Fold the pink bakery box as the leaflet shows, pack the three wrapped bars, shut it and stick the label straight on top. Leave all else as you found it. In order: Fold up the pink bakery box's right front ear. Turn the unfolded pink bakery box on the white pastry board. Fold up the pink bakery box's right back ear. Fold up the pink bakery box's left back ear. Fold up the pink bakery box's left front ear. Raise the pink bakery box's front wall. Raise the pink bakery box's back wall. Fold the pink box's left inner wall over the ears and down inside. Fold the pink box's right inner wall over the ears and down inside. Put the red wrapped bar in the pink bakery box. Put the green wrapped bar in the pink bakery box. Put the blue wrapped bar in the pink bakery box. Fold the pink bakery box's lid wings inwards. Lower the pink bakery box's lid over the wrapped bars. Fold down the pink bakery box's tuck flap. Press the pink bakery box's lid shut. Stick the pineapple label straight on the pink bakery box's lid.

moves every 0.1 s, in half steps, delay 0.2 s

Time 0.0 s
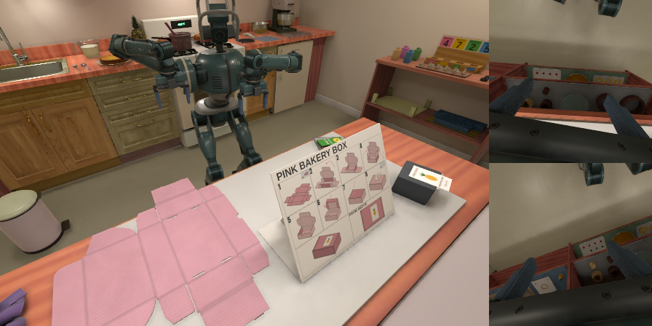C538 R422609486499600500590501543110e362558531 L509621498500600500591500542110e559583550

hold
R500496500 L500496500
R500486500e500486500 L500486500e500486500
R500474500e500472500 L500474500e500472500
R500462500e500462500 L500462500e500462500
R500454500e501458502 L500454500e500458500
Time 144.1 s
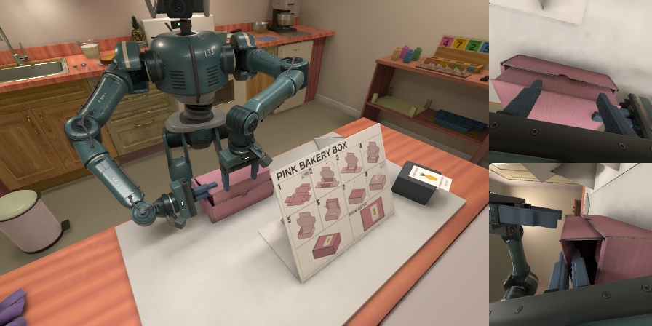C538 R475630381586502550513596474006e381589396 L495623378495600507415500447085e539560436

R498492501495502494500e496494498 L494524532503500500500
R500494500 L498520517
hold
hold
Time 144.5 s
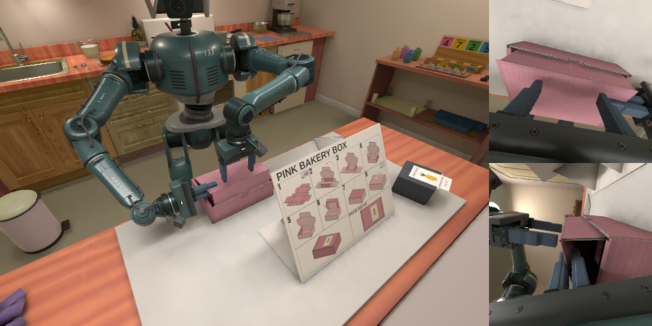C538 R475629381587501550515595472006e380588396 L493623387496600507415500447085e544560439

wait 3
R498496501
hold
hold
R501494502502500496528 L501502502
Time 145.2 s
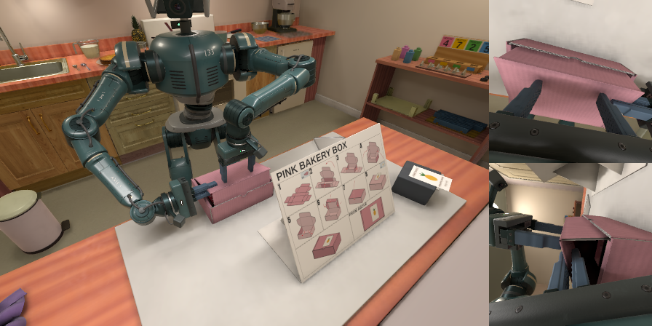C538 R475629381587502550515595471006e380588395 L493624388496600507415500447085e544560439

R500492503 L501504502
R497492502502498496500 L500508500
R492496499 L500514500
R480498490 L500514500
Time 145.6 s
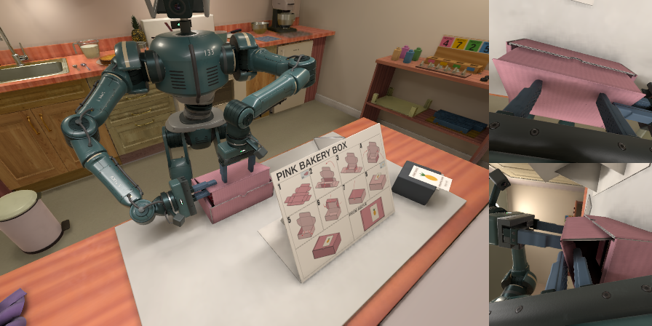C538 R475627381587501550516594471015e380587395 L493624388495600507415500447085e545561439

R464498480 L500510500
R450498471 L500508500
R440498465 L500508500
R439500463 L500508500
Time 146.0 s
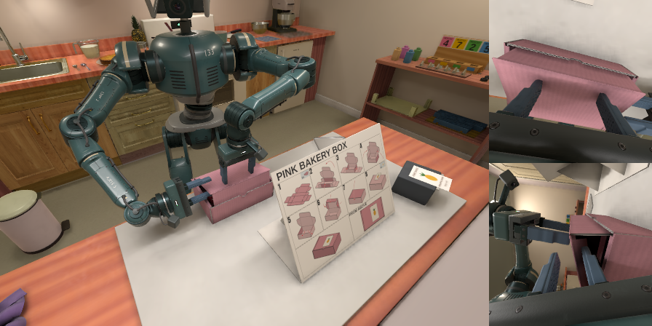C538 R471627379586500550517594471035e378587396 L493625388495600507415499447085e545561439

R446502469
R467502480 L501510502
L500516500
L502526499
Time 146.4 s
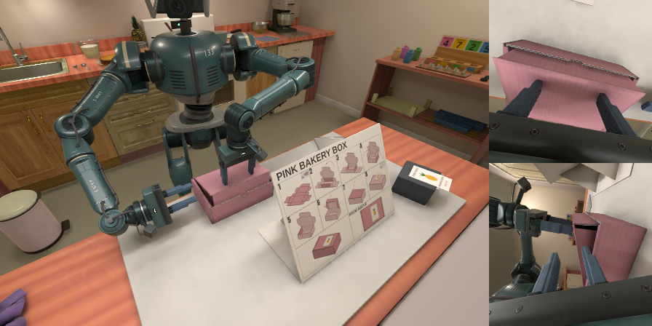C538 R458627371587500550517594471034e374587397 L493626388495600507415500447085e544562439

R501500502 L502534499
L502536499
L502534499
L502524499
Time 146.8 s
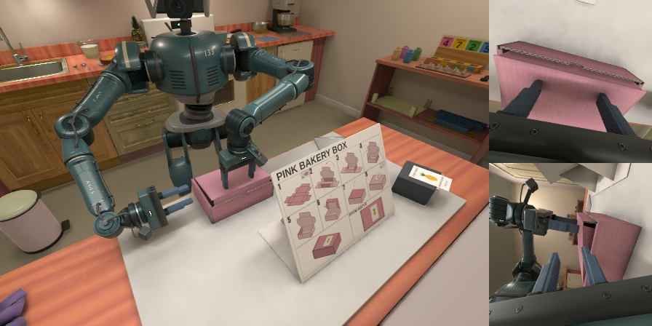C538 R457627371586499550517594472034e374588397 L493631387495600507415500447085e544564439

L502514499
hold
hold
hold
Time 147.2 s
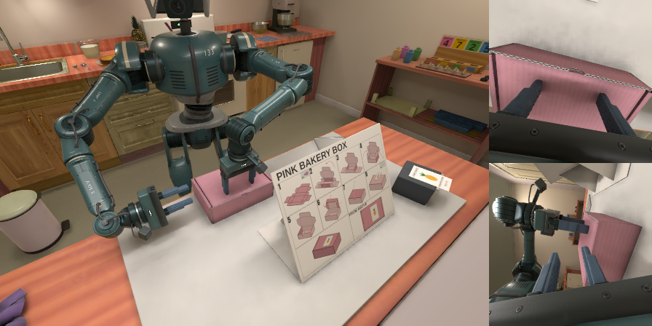C538 R456627371586500550517594472034e374588397 L494636387496600507415500447085e543567439

R490498493478504517506 L511460501496498501460
R477498483456508534500e447420493 L530426507491496502460e536454528
R465492477442510542500 L575438518481486502460
R461494472437510549500 L620474529471478502463
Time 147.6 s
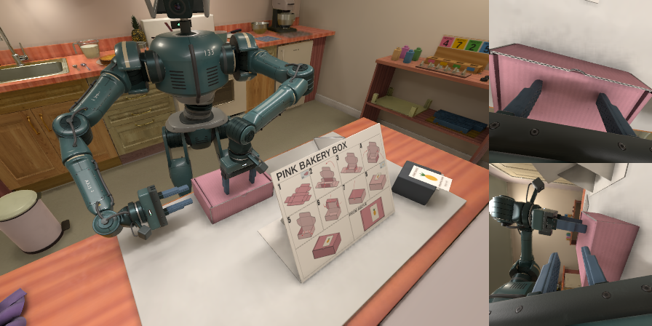C538 R456627370587507549512593466035e372584396 L495633387495600506415499447080e545565440

R458492469432510552500 L641492533465474504500
R454492467432510552500 L642496534462474504500
R453490465435510550500e469414526 L640498534464474502500
R458488464438510547500e485418524 L638498532467474503500
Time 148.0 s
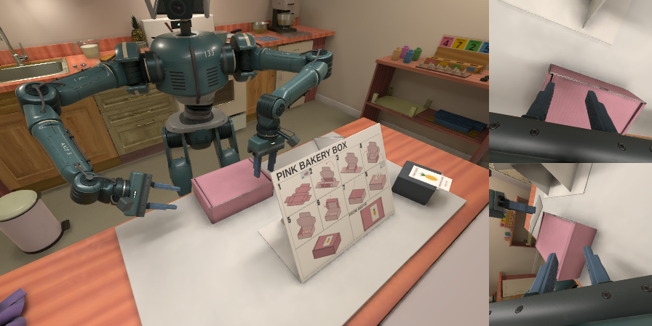C538 R447625364578556528479565427040e359562399 L518625392494599485424486437044e565560460

R463486468446508541500e503424518 L641496533467474503500
R469488473456506534500e508442514 L645496535464474502500
R481492485473502521500 L646494536464472502500
L645494538464472502500
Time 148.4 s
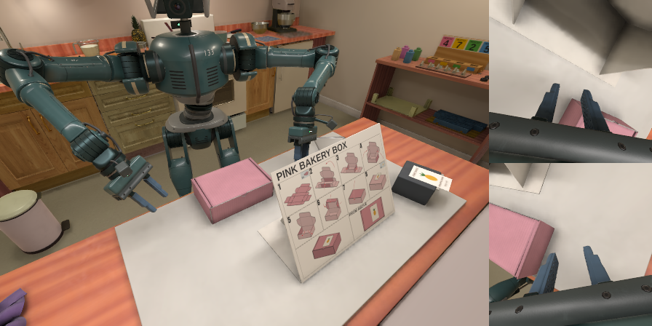C538 R438623357553584489458515410040e355544404 L548624400497591458438466429034e578563491

L646494536464472502500
L645492538464474502500
L642492537464474502500
L636492536467474503500
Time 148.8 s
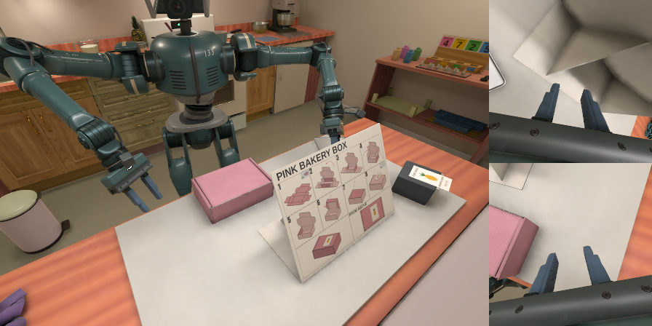C538 R435622355545587479457500410040e356539405 L580623408507576435454444431034e578566516

L620494531471478502500
L594494524476484501500
L554496514486490501500
L519500505
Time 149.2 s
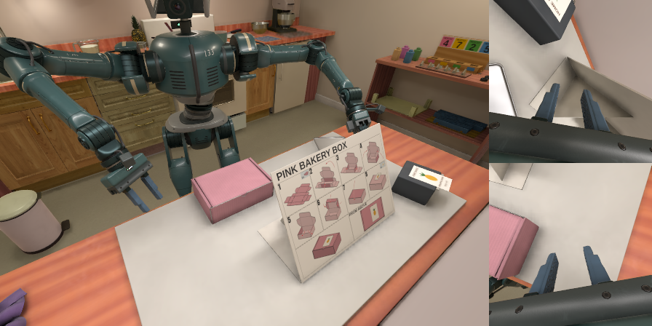C538 R435622355545587479457500410040e356539405 L610621416519558420468427440034e576566526

hold
hold
hold
hold
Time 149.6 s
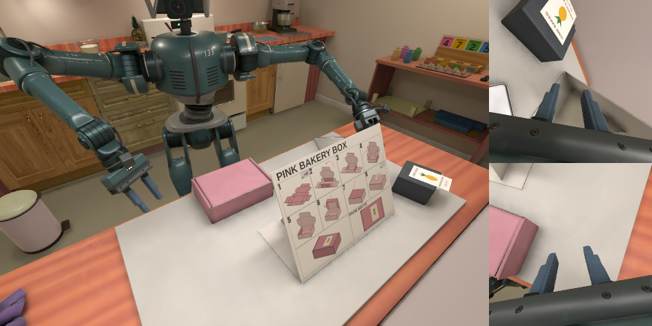C538 R435622355545587479457500410040e356539405 L617621417522553418471423443034e576566526

L497500500
L496500501
hold
hold
hold
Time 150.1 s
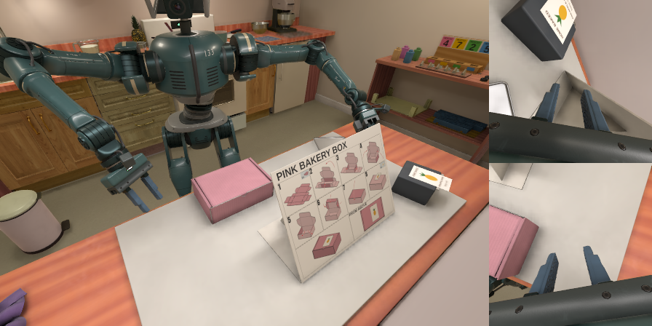C538 R435622355545587479457500410040e356539405 L616621417522553418471423443034e576566526

hold
B498503498
B496508496
B495513493
B494517491
B492520489
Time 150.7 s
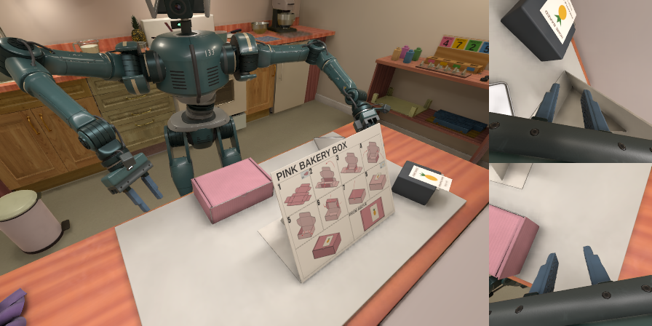C538 R435622356545587479456501410040e356539407 L617620418522553418471423443034e577566527

B490524488
L500500500 B489527486
B488530484
R502500499 B487532482
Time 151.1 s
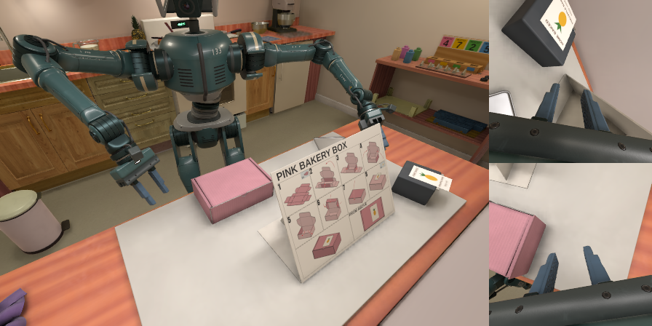C538 R438622362544587477454501411040e361539415 L622621418519553417469423444034e585566528

B487534481
B486536481
B485537481
B485537480
